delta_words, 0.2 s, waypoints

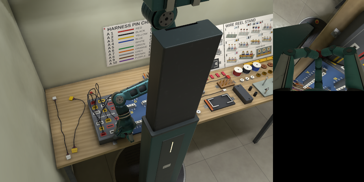R -31 1100 657, 3 100 -3, -47 4 88, 11, tips 0 -9 132, 14 8 137, -14 8 137. Base. Camera 1924, 1 75 67, 100 -2 0

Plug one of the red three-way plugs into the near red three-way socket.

R right 5 down 1 near 15 tipaway 1 cw 2 tipleft 1 close 11t500500500i488493491m512493492
